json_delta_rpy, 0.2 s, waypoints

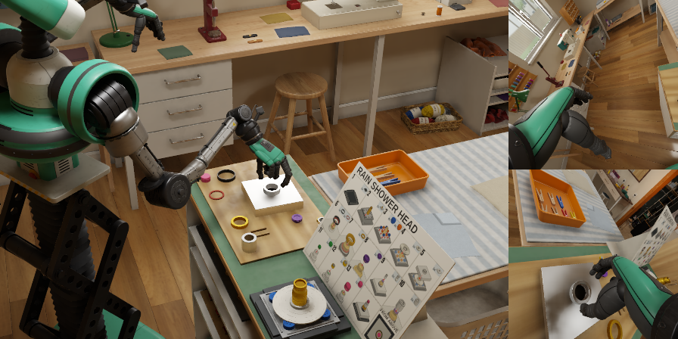R 464 -383 86, -2 0 -100, 19 -98 0, 60, tips 15 9 124, 24 84 125, 6 85 125, -10 40 66, -21 39 60. L 454 89 404, 0 0 -100, -100 0 0, 96, tips 15 12 123, 21 -106 124, 4 -106 125, -13 -107 122, -28 -104 102. Base. Camera -844 -1313 1189, 66 50 -56, 61 -80 0

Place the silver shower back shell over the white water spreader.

{"right": {"position": {"x": 4.0, "y": 5.2, "z": -10.3}, "rotation": {"roll": 0.2, "pitch": -0.3, "yaw": 0.3}, "grip": 0.63, "thumb": {"thumb_x": 0.1, "thumb_y": -0.3, "thumb_z": 0.0}, "index": {"index_x": 0.0, "index_y": 0.2, "index_z": 0.0}, "middle": {"middle_x": 0.0, "middle_y": 0.2, "middle_z": 0.0}, "ring": {"ring_x": 0.0, "ring_y": -0.1, "ring_z": 0.0}, "little": {"little_x": 0.7, "little_y": -0.2, "little_z": -0.5}}, "left": {"position": {"x": -0.6, "y": -0.4, "z": 0.2}}}
